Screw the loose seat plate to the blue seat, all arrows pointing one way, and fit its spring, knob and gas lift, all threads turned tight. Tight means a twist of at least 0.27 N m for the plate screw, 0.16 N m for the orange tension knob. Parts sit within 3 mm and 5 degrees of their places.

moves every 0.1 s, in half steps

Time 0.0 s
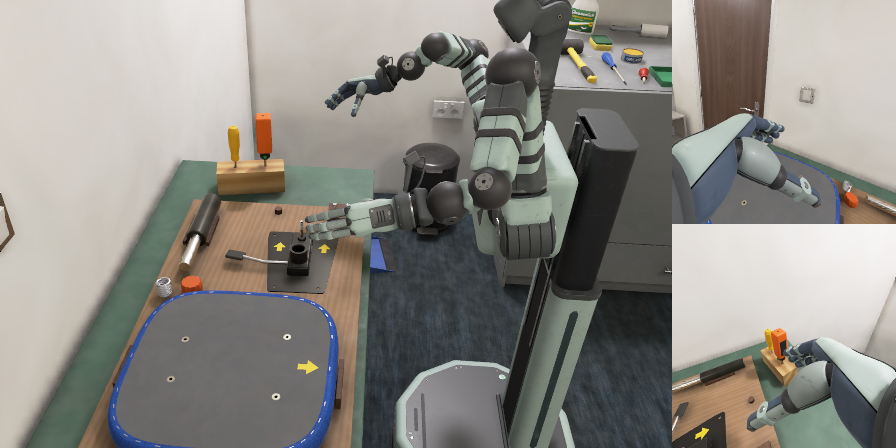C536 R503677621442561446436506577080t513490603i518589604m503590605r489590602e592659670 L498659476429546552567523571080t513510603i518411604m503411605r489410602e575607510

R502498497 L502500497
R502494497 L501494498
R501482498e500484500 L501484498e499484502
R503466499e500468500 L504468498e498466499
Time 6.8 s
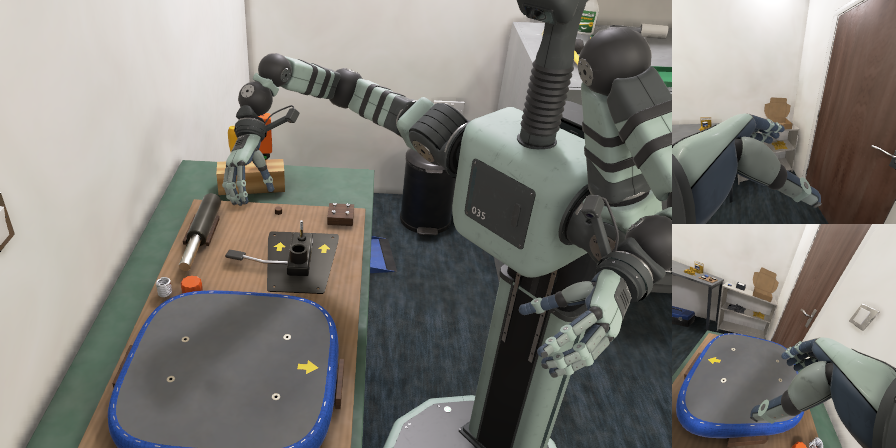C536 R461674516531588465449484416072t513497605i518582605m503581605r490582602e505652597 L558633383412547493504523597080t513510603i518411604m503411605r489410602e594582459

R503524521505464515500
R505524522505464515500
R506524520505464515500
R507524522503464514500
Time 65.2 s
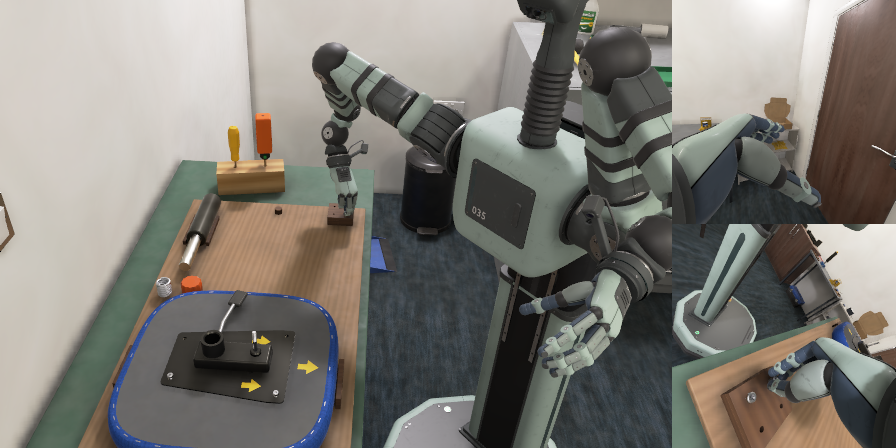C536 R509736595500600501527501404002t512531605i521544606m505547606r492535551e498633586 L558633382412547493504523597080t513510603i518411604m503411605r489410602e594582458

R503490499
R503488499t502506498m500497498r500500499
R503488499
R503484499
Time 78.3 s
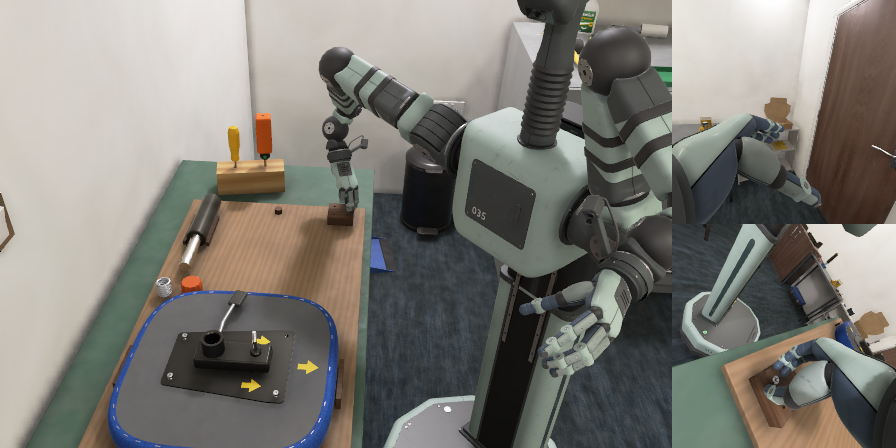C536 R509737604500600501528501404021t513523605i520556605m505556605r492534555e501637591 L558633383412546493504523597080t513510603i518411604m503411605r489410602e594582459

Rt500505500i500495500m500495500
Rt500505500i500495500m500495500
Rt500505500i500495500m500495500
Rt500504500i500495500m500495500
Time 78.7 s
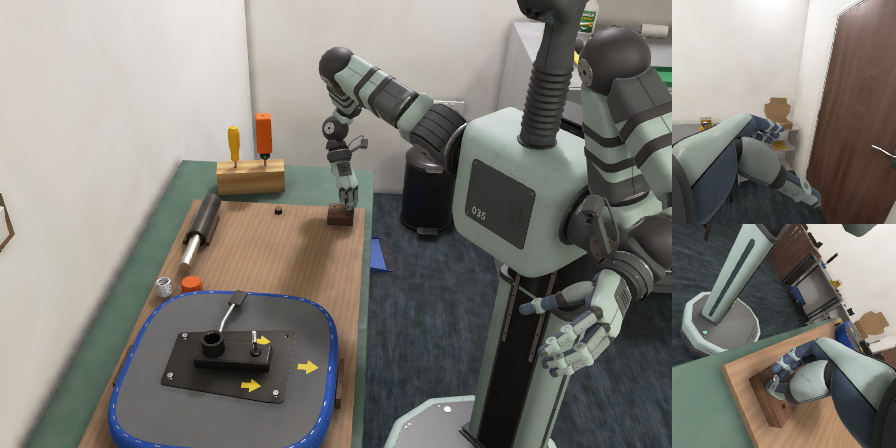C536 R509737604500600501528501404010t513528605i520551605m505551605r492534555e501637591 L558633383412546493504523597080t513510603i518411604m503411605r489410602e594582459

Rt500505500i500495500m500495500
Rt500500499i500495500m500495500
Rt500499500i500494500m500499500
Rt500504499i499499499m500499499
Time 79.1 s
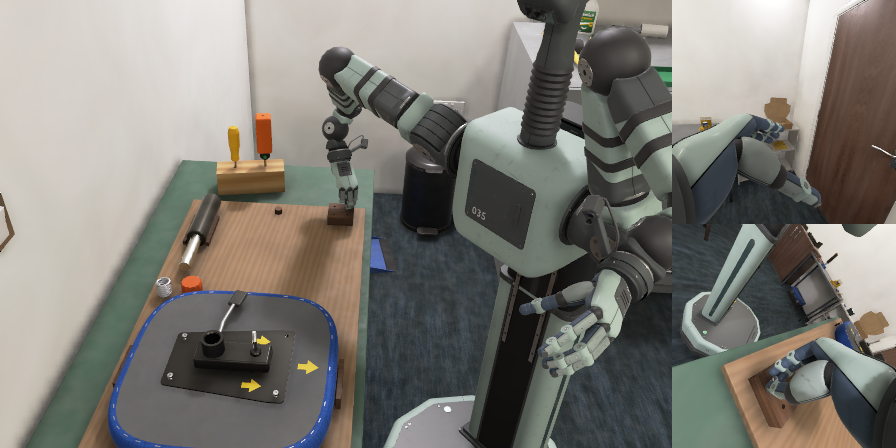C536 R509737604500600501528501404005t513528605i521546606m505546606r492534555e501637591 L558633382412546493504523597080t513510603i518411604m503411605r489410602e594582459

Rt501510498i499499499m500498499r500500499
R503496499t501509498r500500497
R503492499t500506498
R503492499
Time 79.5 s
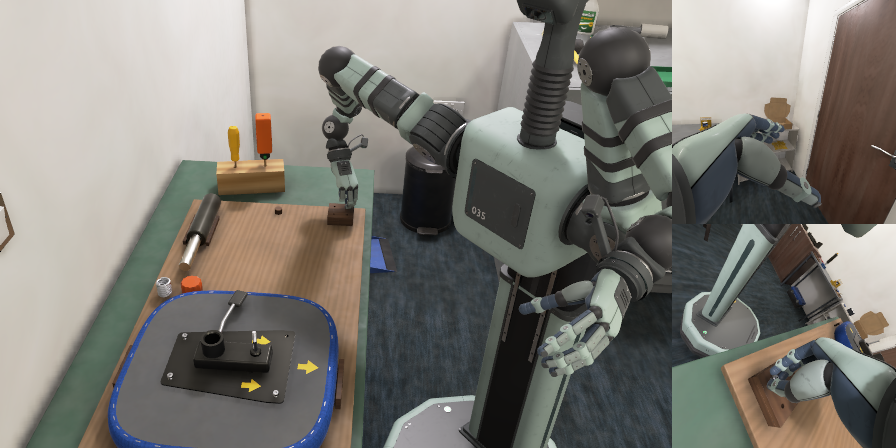C536 R509737604500600501528501404003t513531605i520547606m506547606r492534552e501637591 L558633383412547493504523597080t513510603i518411604m503411605r489410602e594582459

Rm499497498r500501498
Rt500505499
hold
hold
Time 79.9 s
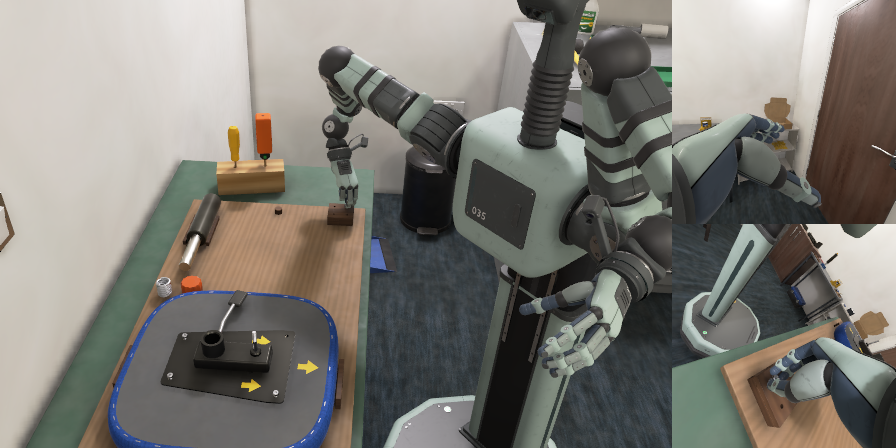C536 R509736604500600501528501404003t513531605i520547606m505547605r492535551e501637591 L558633382412546493504523597080t513510603i518411604m503411605r489410602e594582458

R503496499
R503492499
R501488498
R501488498i499497498
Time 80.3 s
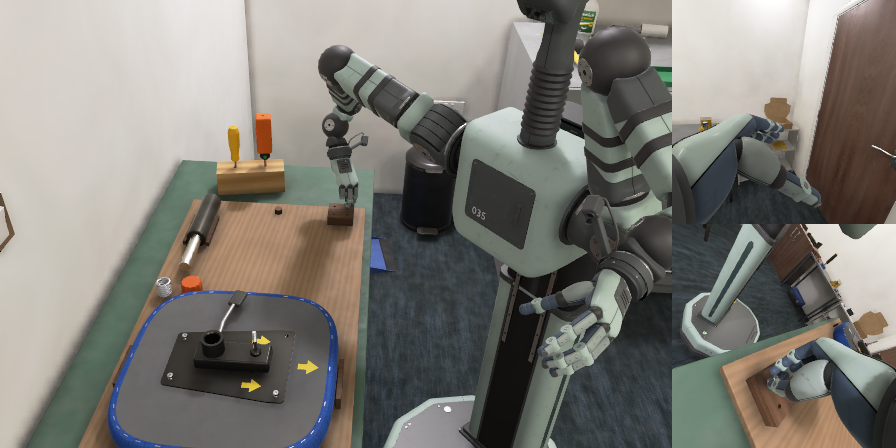C536 R509735604500600501528501404003t513531605i520547606m505547605r492535551e501636591 L558633383412547493504523597080t513510603i518411604m503411605r489410602e594582459

R503484499
R503480499i499497499
R503466499
R502450494
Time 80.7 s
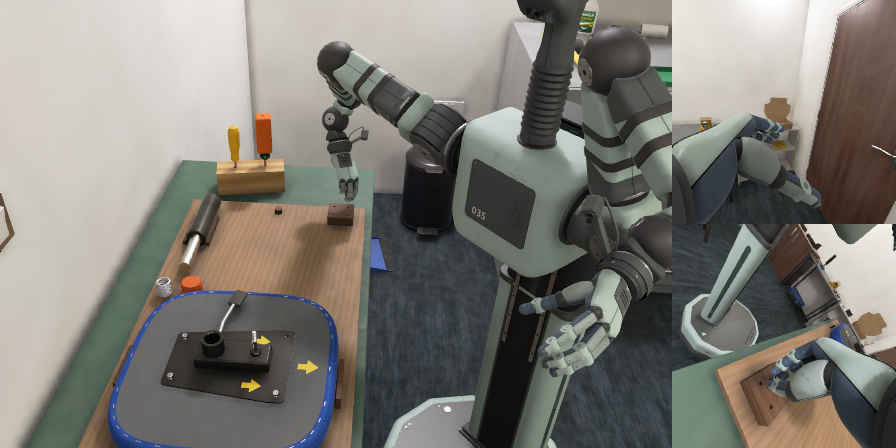C536 R509729604500600502528501404003t513531605i520546605m505547605r492535551e500633589 L558633383412547493504523597080t513510603i518411604m503411605r489410602e594582458

R496452466
R486464431500498500500
R476478405499496502500
R473488396499496502500
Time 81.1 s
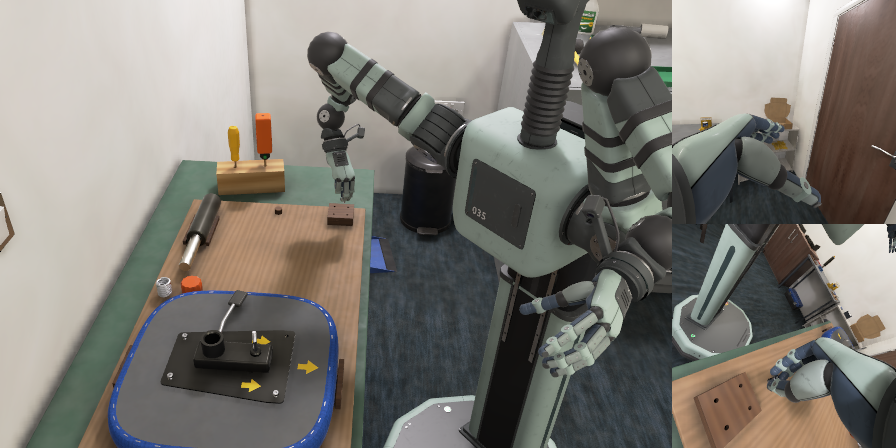C536 R506723589499600501529501404003t513531605i520546605m505547605r492535551e495625578 L558633382412546493504523597080t513510603i518411604m503411605r489410602e594582458

R474494394500496500500
R475496395500496500500
R474496394499496502500
R474494394499496502500
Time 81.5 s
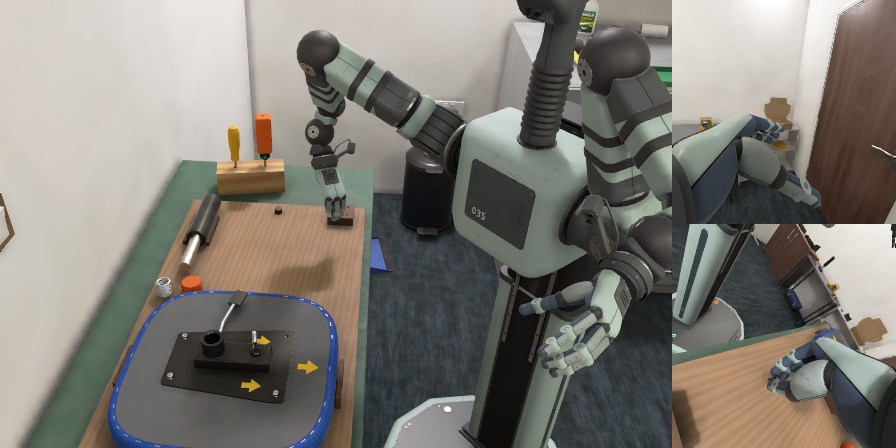C536 R500723566499600501532501405003t513531605i520546605m505547605r492535551e491618562 L558633383412547493504523597080t513510603i518411604m503411605r489410602e594582459

R474494394
R475494393500496500500
R475494393
R474494394499496502500
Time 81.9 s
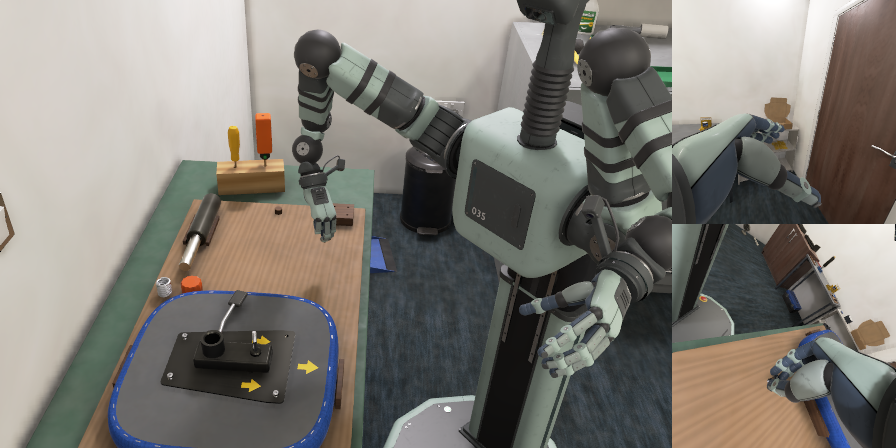C536 R495722544500600502535502406003t513531605i520546605m505547605r492535551e490613548 L558633382412547493504523597080t513510603i518411604m503411605r489410602e594582459

R474494394499496502500
R472494393499496502500
R473494391
R475492393499496502500
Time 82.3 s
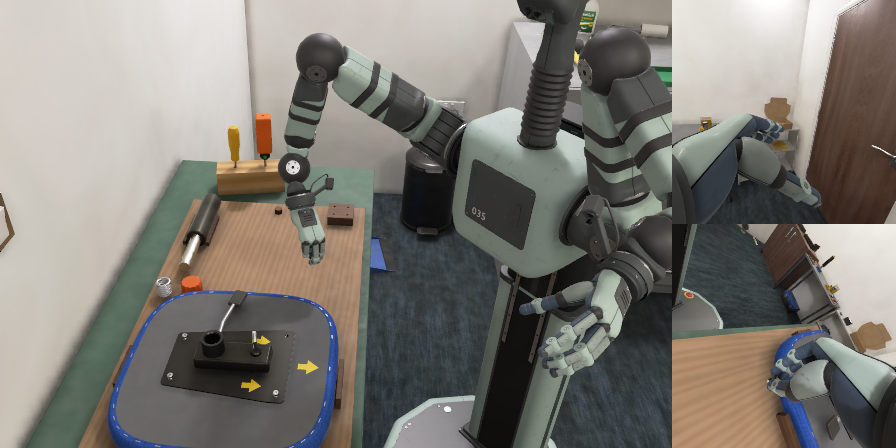C536 R490721524499600502537502407003t513531605i520546605m505547605r492535551e492611535 L558633382412547493504523597080t513510603i518411604m503411605r489410602e594582459

R474492394t499506498r500500499
R474494394499496502500
R475494393497496501500
R475494393497496501500
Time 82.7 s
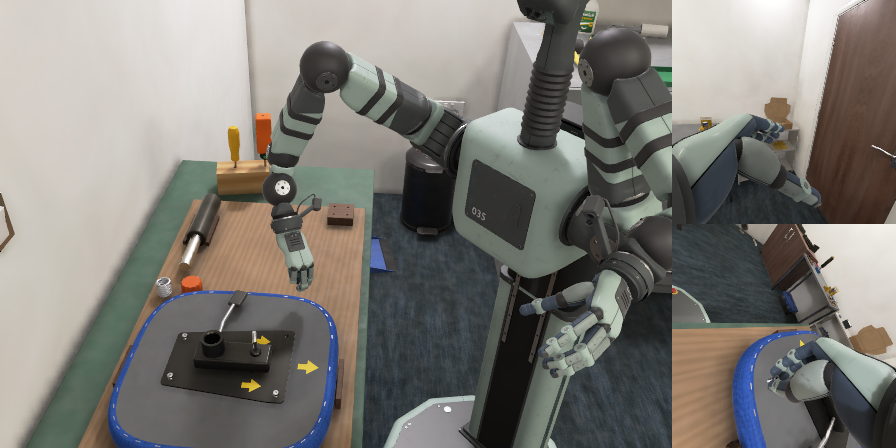C536 R484721499499600501541501409003t512531605i520546605m505547605r492535550e494611524 L558633382412546493504523597080t513510603i518411604m503411605r489410602e594582459

R474494394500496500500
R474494397500496500500
R479502412
R483514431499498502500
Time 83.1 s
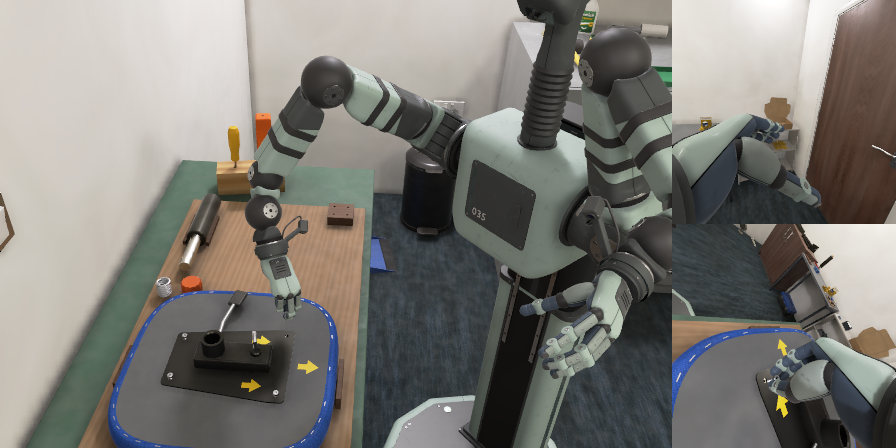C536 R479721481500600502543502410003t511531605i520546605m505547605r492535550e495614515 L558633382412546493504523597080t513510603i518411604m503411605r489410602e594582459

R490524460t501506498
R497528486
R502520501
hold
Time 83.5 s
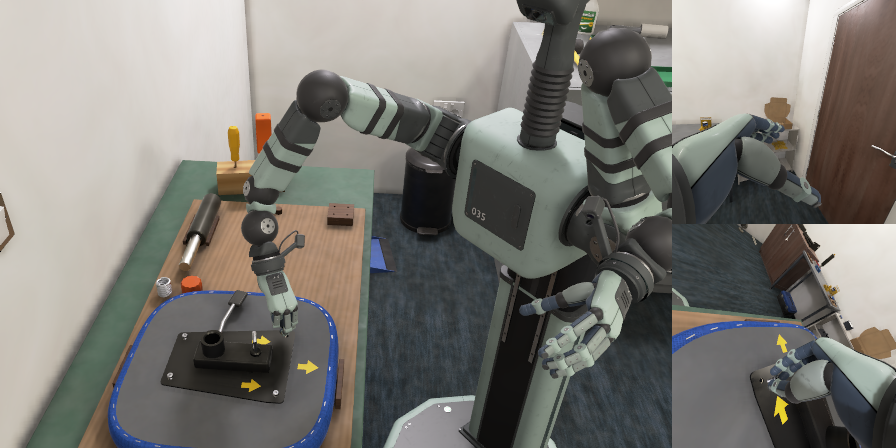C536 R478726475499600501543502410003t512531604i520546605m505547605r492535550e494619512 L558633382412546493504523597080t513510603i518411604m503411605r489410602e594582459

hold
hold
R505502503
R508504505
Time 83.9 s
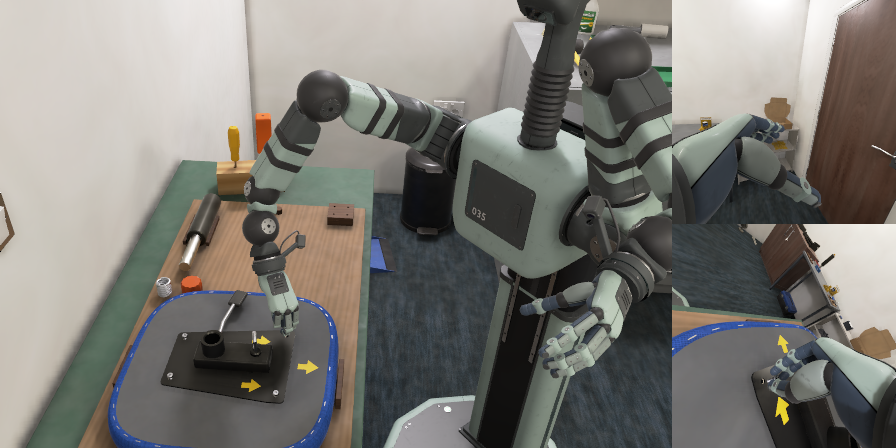C536 R478726476499600501543501410003t512531604i520546605m505547605r492535550e493619512 L558633382412546493504523597080t513510603i518411604m503411605r489410602e594582459

R507506504
R503504502
hold
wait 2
R503500499
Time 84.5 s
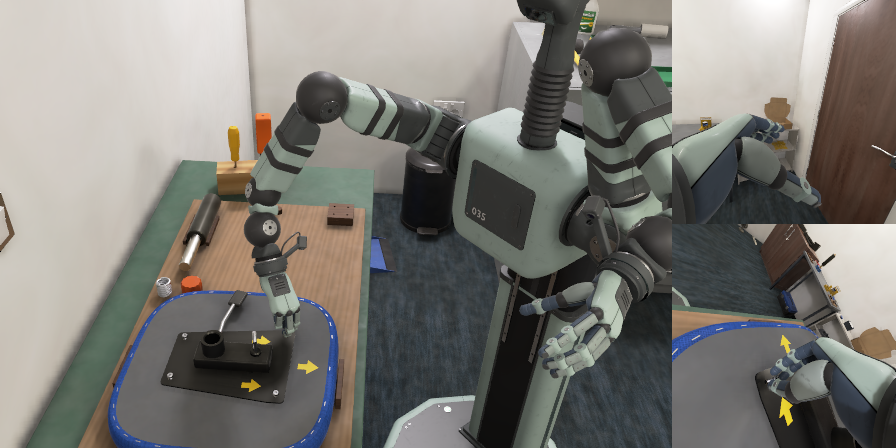C536 R479727476499600501543502410003t512531604i520546605m505547605r492535550e493620512 L558633382412546493504523597080t513510603i518411604m503411605r489410602e594582459

R503502499
R502504501
R502504501
R502504501
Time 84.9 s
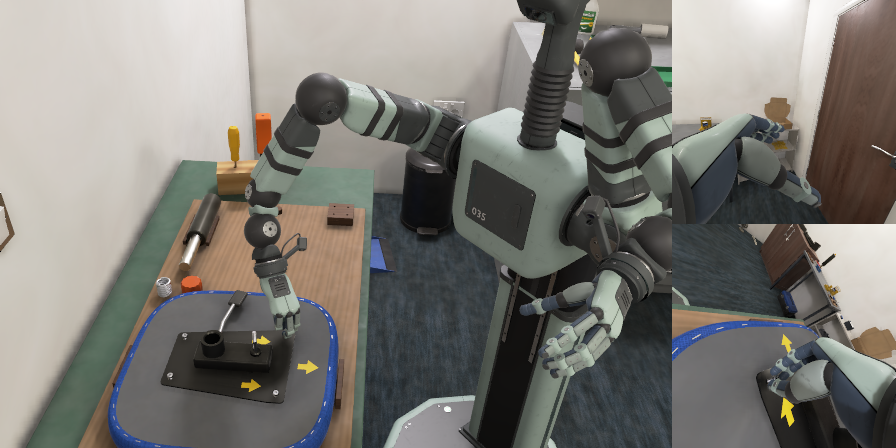C536 R479728476499600501543501410003t512531604i520546605m505547605r492535550e493620511 L558633382412546493504523597080t513510603i518411604m503411605r489410602e594582459

R502504501
R502506501
R502506501
R502506501
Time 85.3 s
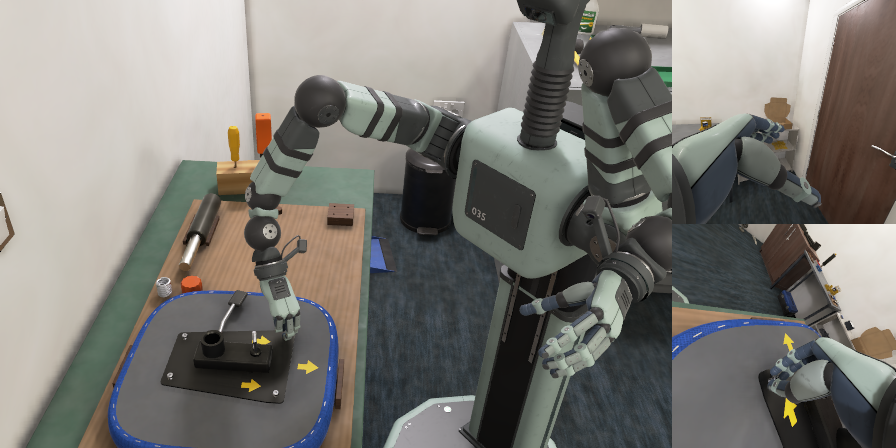C536 R479729476499600501543501410003t512531604i520546605m505547605r492535550e492622511 L558633382412546493504523597080t513510603i518411604m503411605r489410602e594582459

R502504501
R502502501
R502498501t501505499m501499500
R503498499
hold
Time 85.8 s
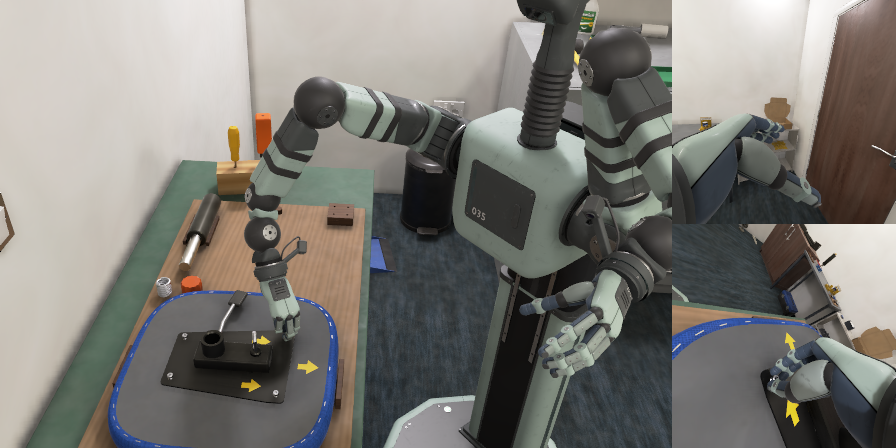C536 R479730476499600501543501410003t512530605i520546605m505547605r492535550e492622511 L558633382412546493504523597080t513510603i518411604m503411605r489410602e594582459

Rr500500501
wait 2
Ri500498499
Rt500502500i500499500m500499500
Rt500499500i500501500m500501500
hold
Rt500499500i500501500m500501500
Ri500501500m500502500
Rt500498500i500503500m500503500
Rt500495499i500506500m500506500r500500501
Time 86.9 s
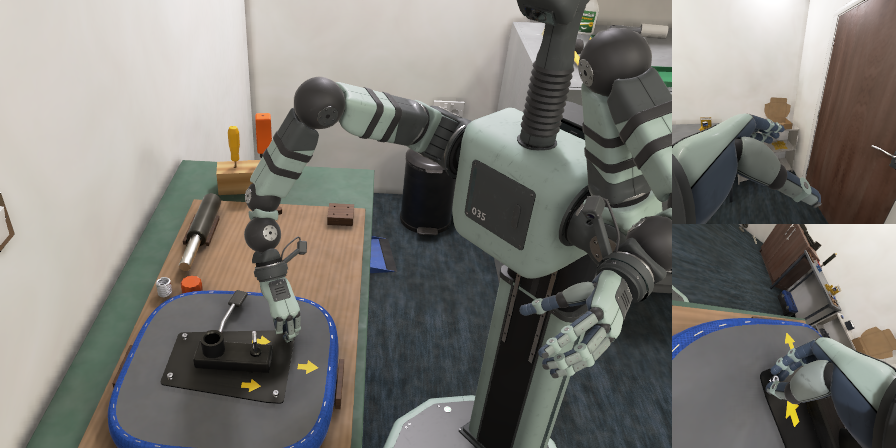C536 R479730476499600501543501410010t512527605i520549605m506550605r492535551e492622511 L558633382412546493504523597080t513510603i518411604m503411605r489410602e594582459

Rt501493499i500509500m500508500r500499503
Rt501495500m500506500r500499503
Ri500504500r500499503
Ri500501500r500500502
R502496501t500501500
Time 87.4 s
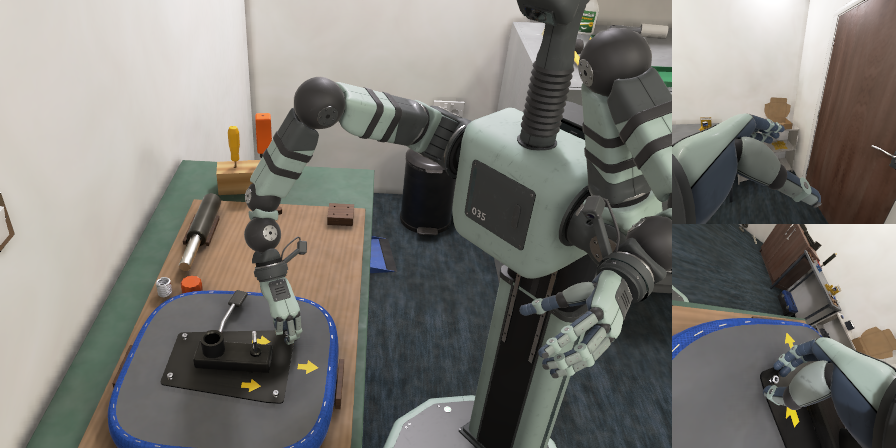C536 R479730476499600501543501410023t513521605i520557605m506557605r492534555e492622511 L558633382412546493504523597080t513510603i518411604m503411605r489410602e594582459

R502480501
R503458502
R503442514500508500500
R499434531500518500500
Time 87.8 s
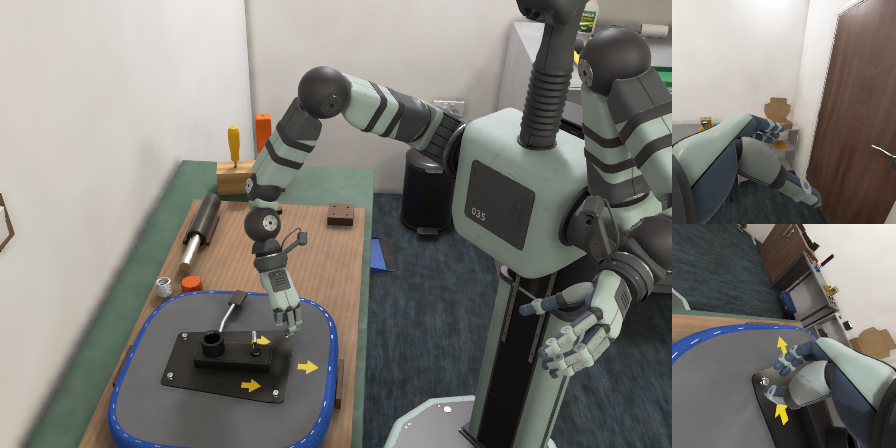C536 R479723477499600501541502409022t513522605i520557605m506557605r492534555e495616513 L558633382412546493504523597080t513510603i518411604m503411605r489410602e594582459

R496444550498528499500
R493462562498534499500
R491472568500538500500t500496500i500504500m500503500
R492474567500538500500t500493500i500507500m500507500
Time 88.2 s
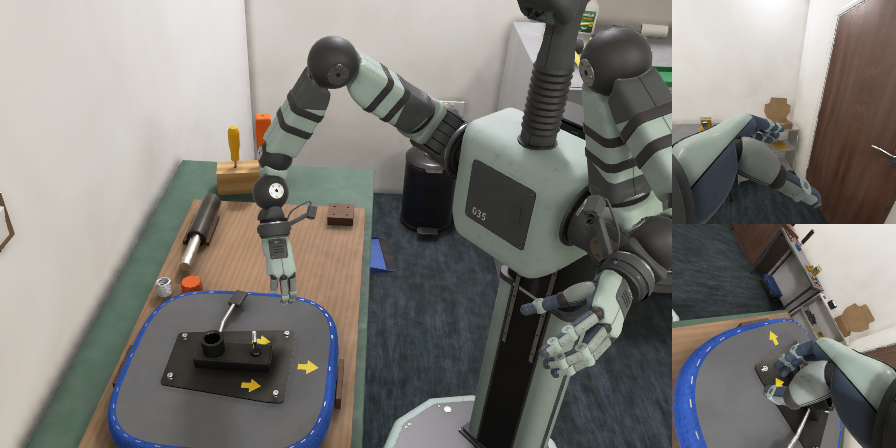C536 R477714489499600501519501402023t513522605i520557605m506558605r492534555e498606522 L558633382412546493504523597080t513510603i518411604m503411605r489410602e594582459

R492474567500538500500t500490500i500510500m500510500
R492474567500538500500t500489500i500511500m500511500
R494474568498538499500t500488500i500511500m499511500
R495474566498538499500t500488500i500511500m499511500
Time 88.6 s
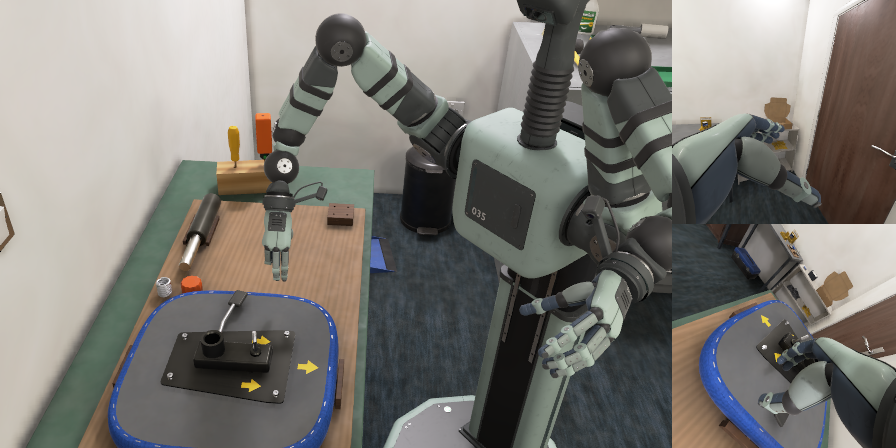C536 R475708502500600501491501400049t512509605i520571606m506570606r492534555e502600532 L558633382412546493504523597080t513510603i518411604m503411605r489410602e594582459

R492474567500538500500t500488500i500511500m500511500
R492472567500540500500t500489500i500511500m500511500
R493472565500540500500t500490499i500509500m500510500
R493474565500538500500i500506499
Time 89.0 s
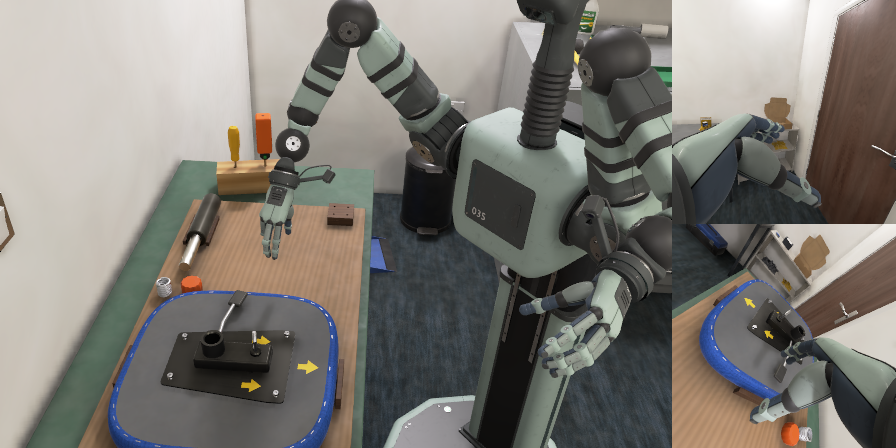C536 R472703516500600501463501407078t512494605i520585605m505584606r492534555e507594540 L558633382412546493504523597080t513510603i518411604m503411605r489410602e594582459

R494474568500538500500
R494476568500538500500e522484510
R493476565500538500500e514490485
R493476565500538500500e507496471
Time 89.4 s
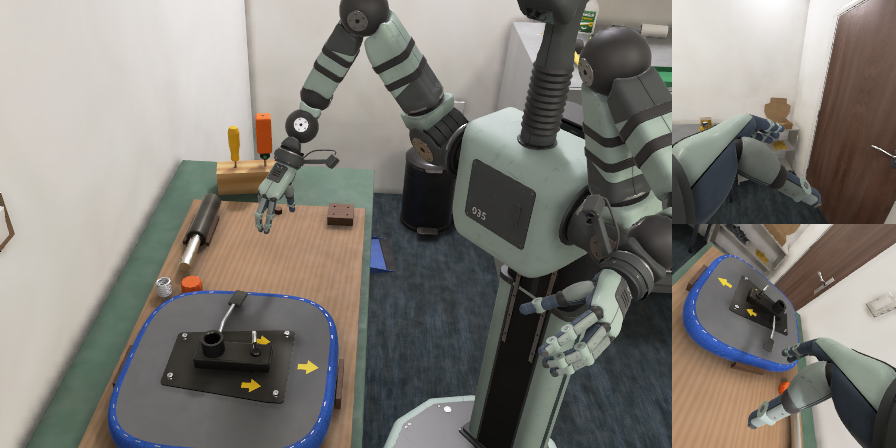C536 R470698530500600500439500421080t512492604i520586605m505587606r492534555e512591542 L558633383412546493504523597080t513510603i518411604m503411605r489410602e594582459

R493478565500538500500e507496483
R493480565500538500500e504496491
R495480566500538500500e499500487
R494482568500538500500e501500491
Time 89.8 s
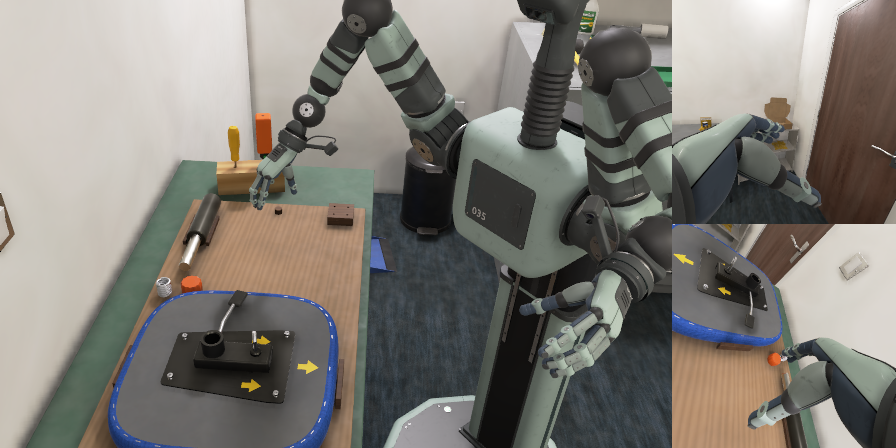C536 R468694544500600500419500441080t512491604i520586605m505587606r492534555e513590539 L558633382412547493504523597080t513510603i518411604m503411605r489410602e594582459

R493484565500538500500e502500497
R493484565500538500500e493506488
R493484565500538500500e489508488
R493486565500538500500e493504496
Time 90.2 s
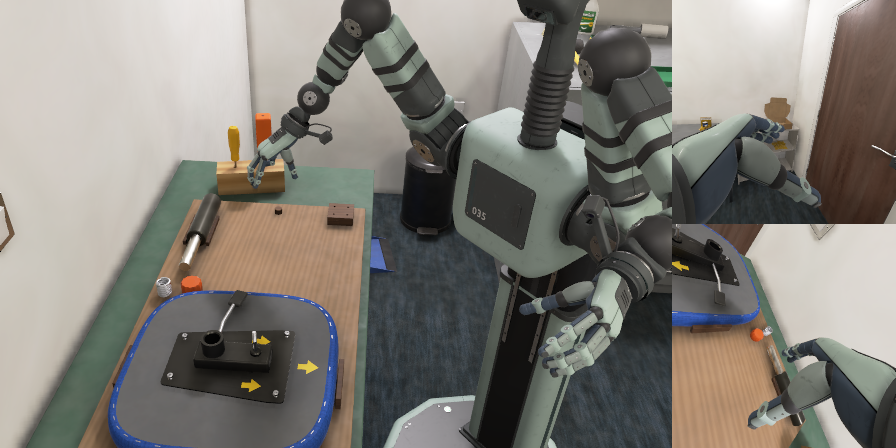C536 R466690557500600500406500466080t512491604i520586605m505587606r492534555e512591538 L558633382412546493504523597080t513510603i518411604m503411605r489410602e594582459

R493488565500538500500
R494488568500538500500
R494490568500538500500
R493492565500538500500
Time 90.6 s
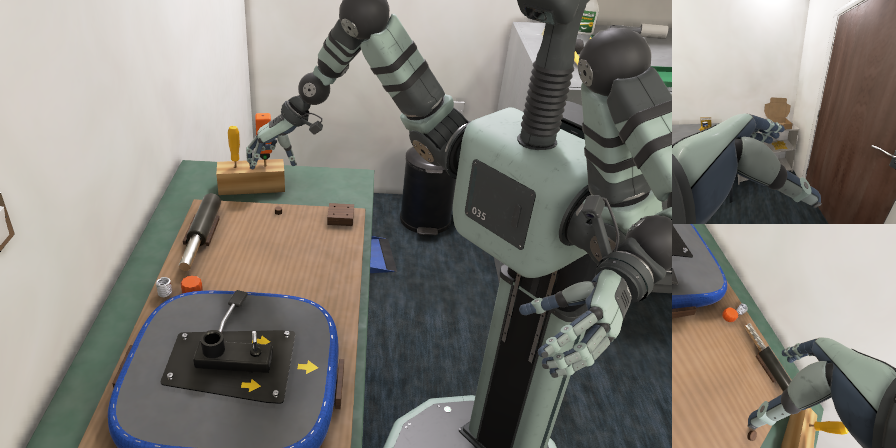C536 R464688571500600500400500493080t512491604i520586605m505587606r492534555e512591539 L558633383412546493504523597080t513510603i518411604m503411605r489410602e594582459

R492492564500540500500
R492494564500540500500
R493494565500538500500
R495494566500538500500
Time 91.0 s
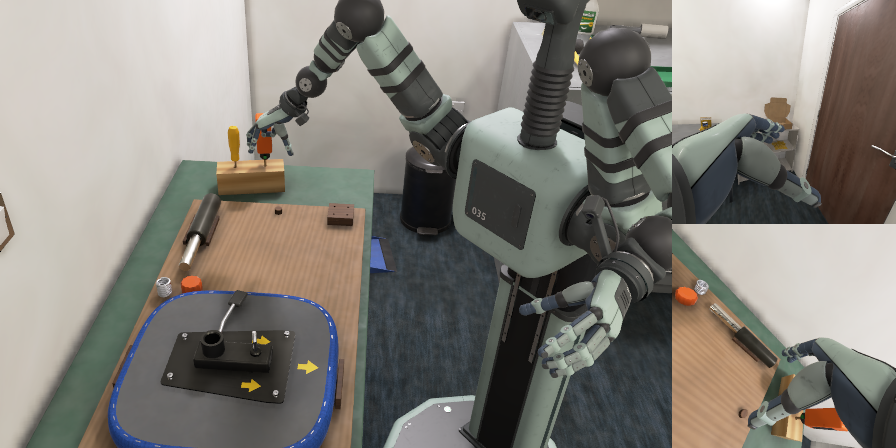C536 R462687583501600500402501518080t512491604i520586605m505587606r492534555e509593541 L558633382412546493504523597080t513510603i518411604m503411605r489410602e594582459

R495496566500538500500
R493498565502538501500
R492498564502538501500
R493500562500538500500
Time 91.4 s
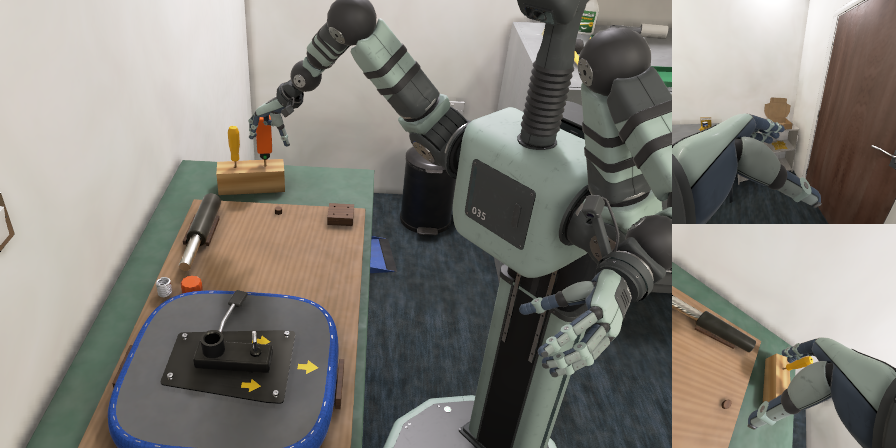C536 R459687599500600500412500547080t512491604i520586605m505587606r492534555e506595543 L558633383412546493504523597080t513510603i518411604m503411605r489410602e594582459

R494500563500540500500e473524508
R495502566500540500500
R493502565500538500500e483518522
R493502565500538500500e489516528
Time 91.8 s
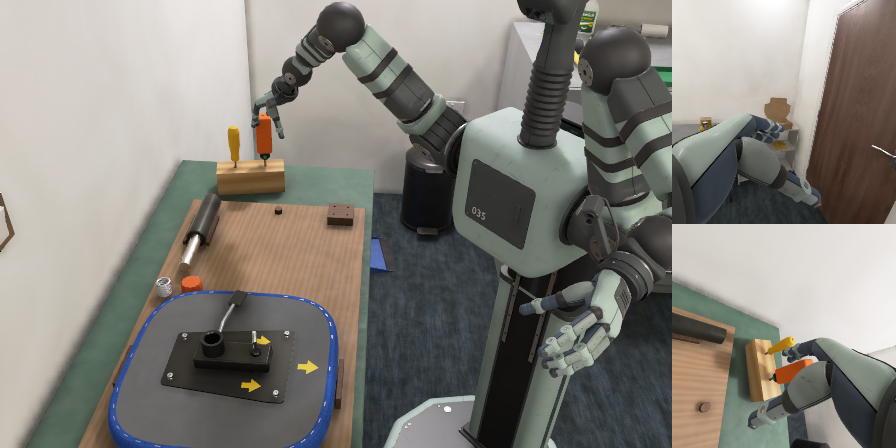C536 R457688613501600499429501570080t512491604i520586605m505587606r492534555e501600546 L558633382412547493504523597080t513510603i518411604m503411605r489410602e594582459

R494500563502538501500
R494500563502538501500
R493500565500538500500
R493502565500538500500
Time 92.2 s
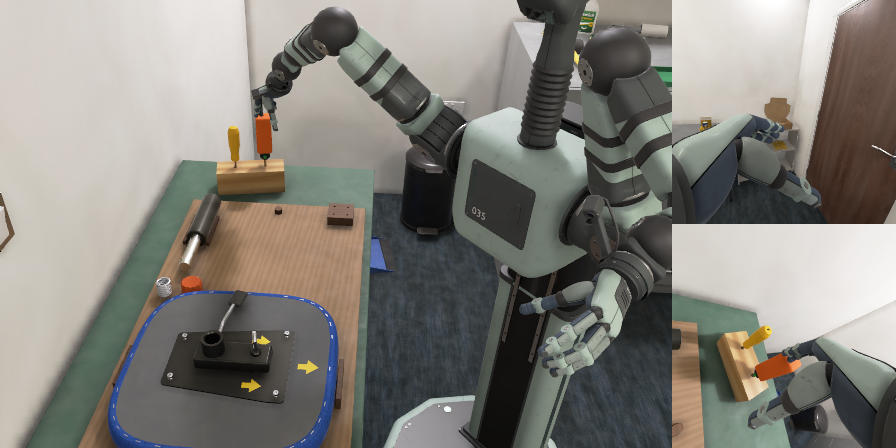C536 R455688625500600500448500586080t512491604i520586605m505587606r492534555e498604553 L558633383412546493504523597080t513510603i518411604m503411605r489410602e594582459

R493502565500538500500
R493502562502538501500
R494500556502534501500
R496498546500530500500
